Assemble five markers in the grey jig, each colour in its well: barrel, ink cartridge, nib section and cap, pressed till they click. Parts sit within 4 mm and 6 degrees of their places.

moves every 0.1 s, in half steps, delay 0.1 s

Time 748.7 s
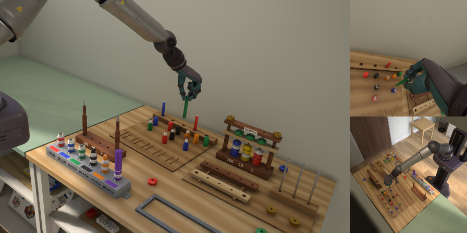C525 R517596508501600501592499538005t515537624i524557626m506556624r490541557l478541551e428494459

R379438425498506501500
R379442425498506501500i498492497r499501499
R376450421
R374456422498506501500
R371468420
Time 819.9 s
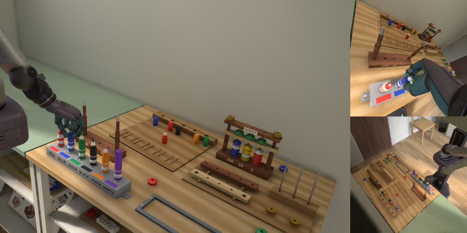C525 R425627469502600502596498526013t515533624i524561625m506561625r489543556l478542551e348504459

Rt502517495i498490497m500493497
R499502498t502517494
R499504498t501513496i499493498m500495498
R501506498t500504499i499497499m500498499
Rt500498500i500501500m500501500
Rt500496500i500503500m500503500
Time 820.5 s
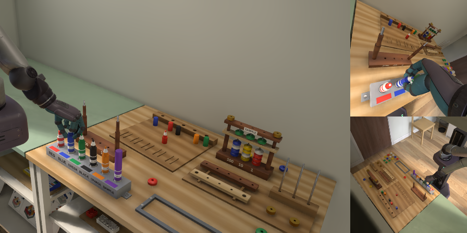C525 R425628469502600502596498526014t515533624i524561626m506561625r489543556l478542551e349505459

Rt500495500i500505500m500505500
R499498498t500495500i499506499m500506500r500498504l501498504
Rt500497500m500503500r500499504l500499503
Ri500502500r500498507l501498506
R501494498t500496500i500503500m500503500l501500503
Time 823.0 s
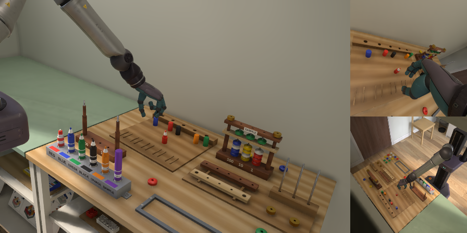C525 R493620505500600500596500527033t515523624i524571625m506570625r490541566l479540559e413505473

R567576534
R550560524
R526538514
hold
hold
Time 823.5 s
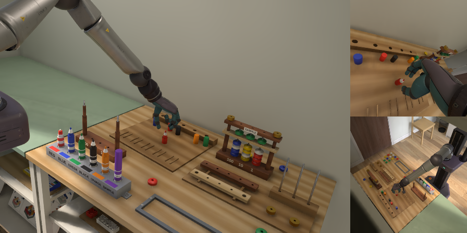C525 R504633512500600499596500527033t515523624i524571625m506570625r490541566l479540559e422518477

hold
R501498498
hold
R501504498
R503516497500502500500
R504534499
R504552499
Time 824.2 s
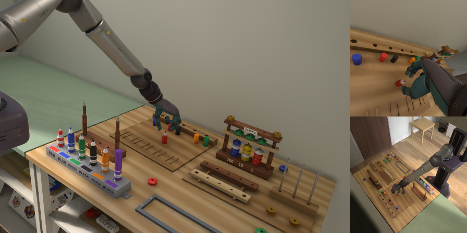C525 R505635512500600500596500526033t515523624i524571625m506570625r490541566l479540559e423520477

R502558499t500505500i500496500m500496500
R499550498
R499534496i500496500m500496500
Rt500504500i500496500m500496500
Rt500499500i499500500m500500501
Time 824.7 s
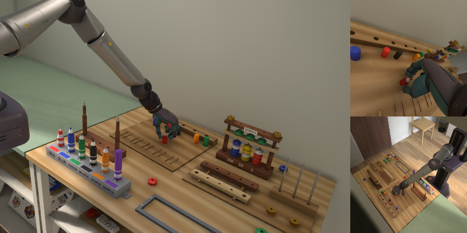C525 R505644512500600500597500526024t515528624i524566625m506566625r490541566l479540559e424527479

Rt501510498i499495499m500496499r500500499
Rt500503500i500496500m500496500r501500500
Rt500503500
Rt500505499i500498499m500497499
Rt502522492i499492497m500492496r500500497l500500498
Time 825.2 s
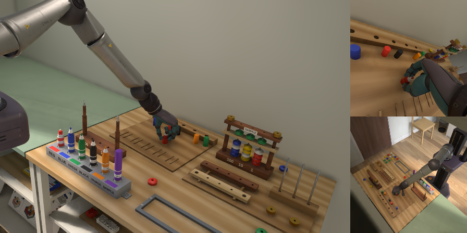C525 R505645512500600500597500526017t515531624i524562625m506562625r491541566l479540559e424528479

Rt504533484i498486494m499486492
Rt503527488i498488495m499488494l501500497
R491486496t502519493i498489497m500489496r499500497
R474464488t502517494m500489496l501501498
R449442478r500500497l500500498
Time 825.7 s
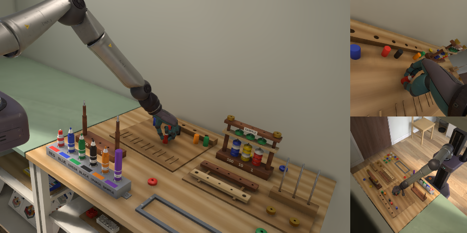C525 R505644512500600500597500526012t515535623i524563625m506562625r490540562l479540556e423526479

R418428466502500499500t502515495i498490497m500490496r500500497l500500498
R394424458t502513496i498492498m500492497l500500498
R379424451i498493498m500493497r500501497l500501498
R375428449l500501498
R372432447t503514495i498493497r500501498
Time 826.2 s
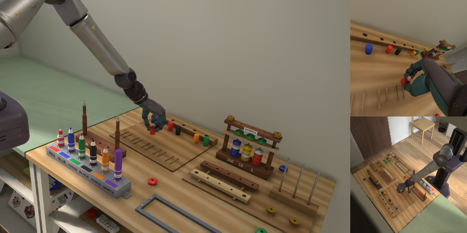C525 R487630505501600501597499526013t515534624i524562625m506561625r490541558l478541553e406509476

R370436446
R367440444500500500500
R365444445t502516495i499491497r500501499l500501499
R365450443t502519493i498489497m500491496
R363458443t502520493r499501499
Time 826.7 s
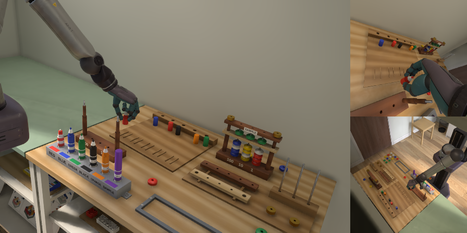C525 R461618495501600501597499526013t516534623i524562625m506561625r490542556l478542551e380496468

R362468441r499501499
R360480442500500500500t502519493
R360494442t502517494i499490497r500501500
R363512443t501515495i499491497m500492497
R370528446t501514495m500493497
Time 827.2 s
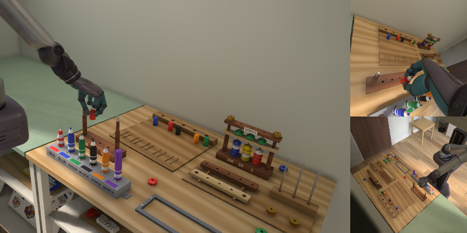C525 R433613484501600501597499526013t516534624i524562625m506561625r490543556l478542551e351495452

R390540453t501511497i498493498m500495498
R415542462t501508497i498495498m500496498
R446534475
R472520487t501508497
Rt501511497i499494498
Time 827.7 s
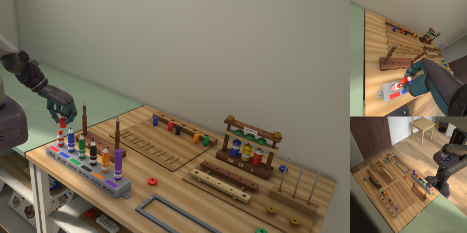C525 R414620477501600501597498526014t516533623i523562625m506561625r490543556l478542551e334503443

Rt502516495i499492498m499493498
Rt502519494i499491497m499492497
Rt502518494
R499500498502498499500t502515495m500493497
R499504498503498497500t501513496i498491497
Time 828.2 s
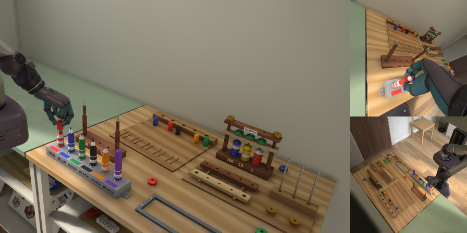C525 R413621476501600501597499526012t516534623i524562625m505561625r490543556l478542551e334503443

R499510498503500495500t501512496i498492497m500494497
R500520500t501512496
R500528500501500496500t501512496i499493498m501495498
R500532500
R501530498t502516494i499491497m500493497
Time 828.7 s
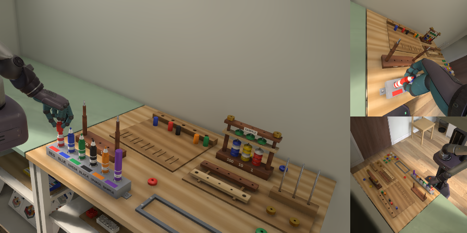C525 R413624477504600502596496526013t516534624i524562625m506561625r490543556l478542551e331508444

R501528498t502523490i498487495m499489495
R501526498t503525490i497486495m499488495
R499528498t503529487i497484494m500485493
R499532496t504533484i497484494m500483492
Rt504535482i497483493
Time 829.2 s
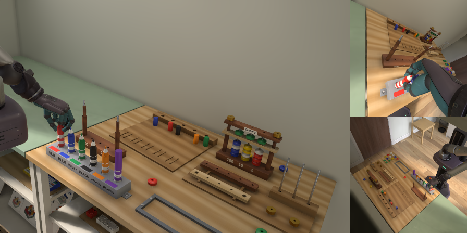C525 R413627477505600503596494526012t516534623i524561624m506561623r490543556l478542551e331511446

hold
R499516496
R499506496
R499502496
R499502496
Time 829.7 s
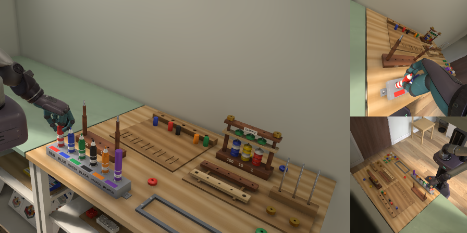C525 R413627477505600503596494526012t518535623i523562625m506562623r490543556l478542551e331511445

R499502498
hold
hold
Rt502533484
R499504498
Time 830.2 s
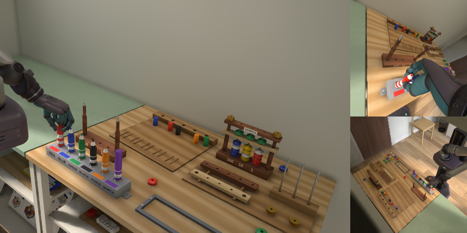C525 R413627477505600503596495526012t518535623i523562625m506562624r490543556l478542551e331510445

Rt502532484i498483494
R499508498t502531485i498484494m499484493
R499516498
R499520498t502529486i496485494
Rt502528487i496486495m499485494
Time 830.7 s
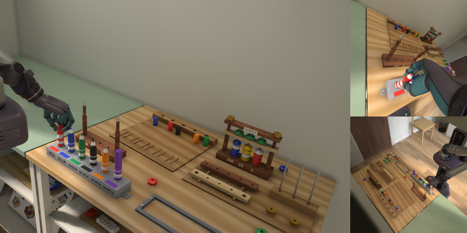C525 R413627477505600503596495526011t518535623i525561625m506561623r490543556l478542551e331511446

Rt501528487m499486495
R499518496t501531486i497484494m499485495
Rt501532484i497483493m499484494
Rt501533484
R499516496
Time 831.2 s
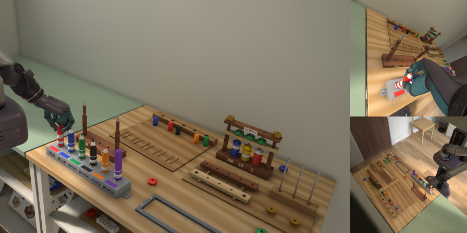C525 R413627477505600503596494526011t519535623i523562625m505561623r490543556l478542551e331511446

R499508496t501533483i498482493m500484494
R498498494
R499490496
R499482496
Rt502532484i496483493m500483492
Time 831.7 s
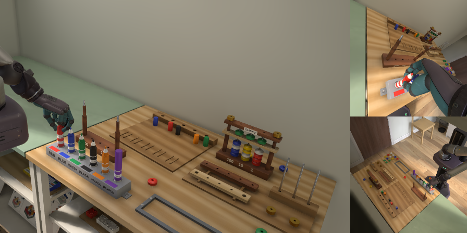C525 R413626477504600502596495526011t517536623i525562625m505562624r490543556l478542551e331510445

Rt503530486i496484494
R501494498t503528487i496485494m500484492
Rt503526488i496486495m499485493
Rt502520492i497489496m500488495r500500499
Rt501516494i498491497m500490496
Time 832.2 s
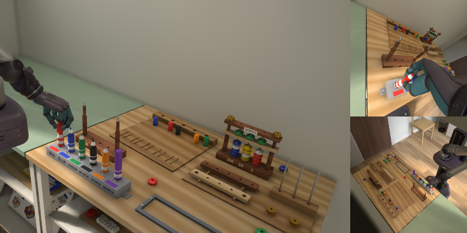C525 R413625477504600503596495526011t518536623i523563625m505561624r490543556l478542551e331508444

R501498498504500499500m501491496
R501492496513500494500
R500488492522500490500
R500486492524500489500t501520492i498489496m500489495
R498490492519500493500t501522492i498488496
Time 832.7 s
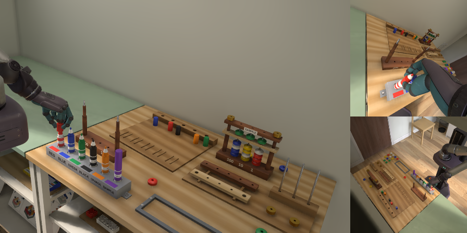C525 R413623476508599511596489526012t518535623i524562625m506561624r490543555l478542551e327511440

Rt502522491m499488494
hold
hold
hold
hold
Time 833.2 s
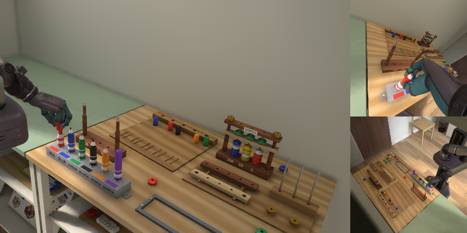C525 R413623476510598516596487525011t519535623i524562625m505561624r490543555l478542551e325512438

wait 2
Re505494505
Re510490508
Re513486511
Re516484512
Re521480515
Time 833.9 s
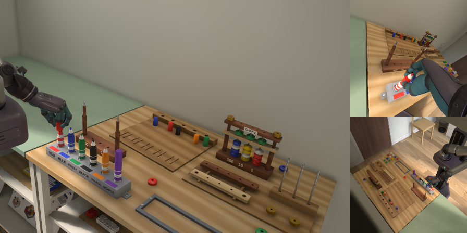C525 R413623476510598515596487525011t519535623i524562625m505561624r490543555l478542551e327510439

Re528474519
Re540464527
Re554456533
Re571448541
Re584444544
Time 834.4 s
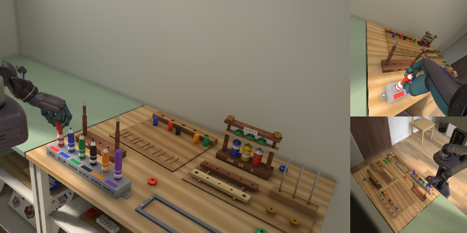C525 R413623476510598516596487525011t519535623i524562625m505561624r490543555l478542551e336503445

Re593446546
Re599450546
R504500499502500499500t500518494i498490497m501489495e581466539
R504504499504500499500t500515495i498492498m501491496e547488529
R501512498t499513496e516510523
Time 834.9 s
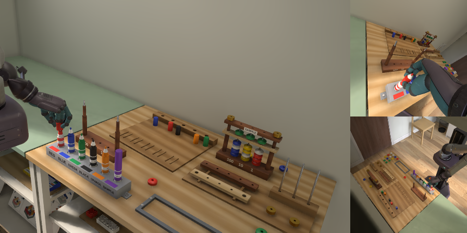C525 R413623476510598516596486525012t519535623i524563625m506561624r490543555l478542551e352494453

R501522498503500497500t499512496i499494498m500492496e498526523
R501528496t499510497i499495498m500493497e497532528
R501530496m500494497e502532531
R501528496t500517494i499492498m500491496r500500501e505526528
R499526498t501522491i498490497m500489494
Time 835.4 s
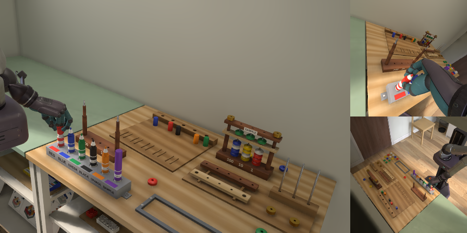C525 R413627476511598517596485525013t519534624i524562625m506561624r490543555l478542551e353499458

R501524498t501524490i498489496m499488494
R499522498t501523491e510520522
R499518496t501523490i498488496m499487493e512514522
Rt501527488i497485495m500484492e511512518
R499508498t502530485i497482494m501482491
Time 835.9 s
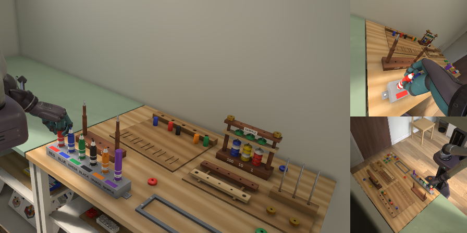C525 R413630476512598518596484524011t519536623i524563625m504561624r490543556l478542551e354502461

R500496500t501532483i497481492m501483492r500500499
R500492500i497480492
R500490500
R502490499t500530485i496481493
Rt500528487i496483494m500483492
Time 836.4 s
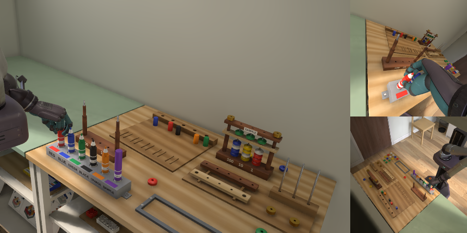C525 R413629476511598517596485525010t519537622i525563625m505562625r490543556l478542551e355500461

Rt500526488i496484494m500484492
Rt500524489i496485494m500485492
Rt500520492i496487496m499487494
Rt499513495i497490497m500490495
Ri498491497m500491496
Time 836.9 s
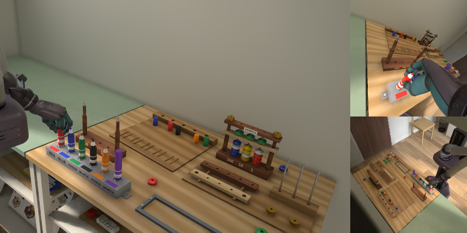C525 R413629476511598517596485525011t519536623i524564625m505561625r490543556l478542551e355499460

R501502498t500514495
R501506498t500511497i499493498m500494497
Rt500503499i499498500m500498499
Rt500499500i499502500m500501500
R499500498t500497500i499504500m500504500
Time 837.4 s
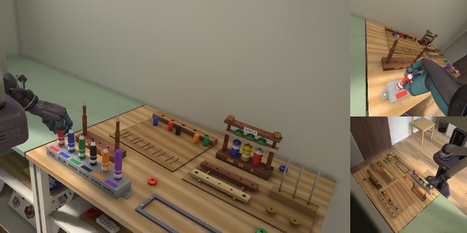C525 R413630476511598517596485525013t519535623i524564626m506561625r490543556l478542551e355500461

Rt500496500i500505500m500505500
Ri500503500
Rt499497500i500501500r500499502l500499501
Rt498497501i500499500
R501492498t497493501i500502500m500504500r500499505l501498505
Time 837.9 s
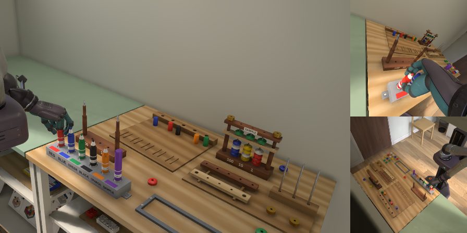C525 R413630476511598517596485525023t518530623i524569626m506567625r490542557l478541551e355500461

R501466498l501499504
R506436500499500502500m501503500r500499507l501499506
R527408509494496510500t499498500e556394423
R553400519490494517500r500498503l500499504e587382417
R589418530484492525500m500501500r500500502l500500502
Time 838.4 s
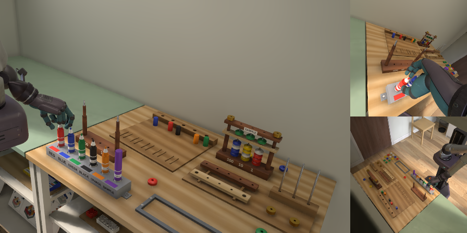C525 R415620477509598516596487526032t516524624i524571626m506570625r490541565l479539558e362486451

R616444539483490529500r500500501l500500501
R635474547482488532500
R645490548482488532500
R649502547482486532500
R649510545482486532500
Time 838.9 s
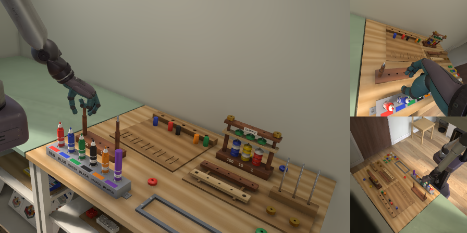C525 R437611485488599504594511533033t516523624i524571626m506571625r490540566l478539560e384481453

R646516544484486531500
R644522544485486529500
R642524543486488526500
R642526543488486524500
R640530543489486522500e613594553
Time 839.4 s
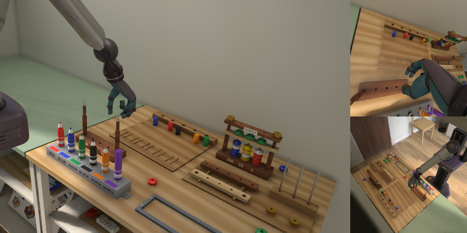C525 R465615494468594490586533539033t516523624i524571626m506571625r490540566l478539560e406494466

R640532543493486519500e615600542
R638534544495488514500
R637534542498488509500
R636536543501488502500
R634536543505488497500
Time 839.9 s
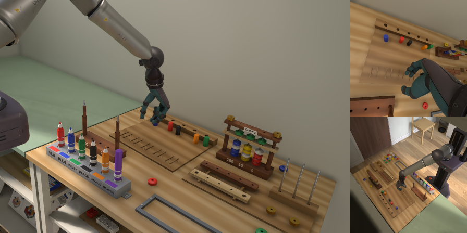C525 R493622503459589482578545544033t516523624i524571626m506571625r490540566l478539560e429514472

R632538544507488488500
R629540542511490480500
R625542541515490471500
R620542540519492464500
R609542537522492457500
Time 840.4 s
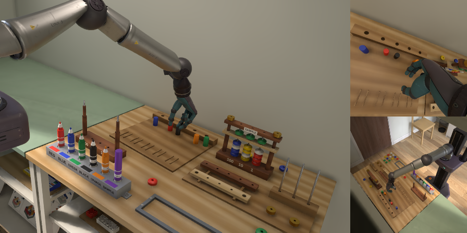C525 R519630511469594483578535552033t516523624i524571626m506571625r490540566l478539560e445532469

R593542531523494455500
R568540523520496459500e514544496
R547534514518498466500e504534501
R525522510510500477500e497524505
R511510503
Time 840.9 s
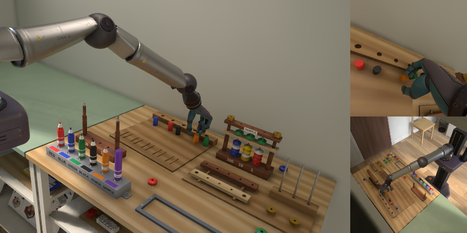C525 R536639517495600495581507558033t516523624i524571626m506571625r490540566l478539560e449541468

hold
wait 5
R498498499
hold
hold
hold
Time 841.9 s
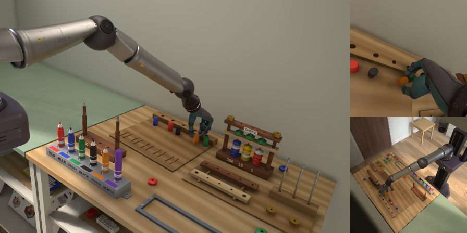C525 R537640517499600496582503558033t516523624i524571626m506571625r490540566l478539560e448541468

R499498498502500499500
R502500499506500498500
R502502501508500498500t499505500i500494500m500496500
R502512501508500498500
R500520500i500494500m500496500
R499520498t500504500i500496500m500496500
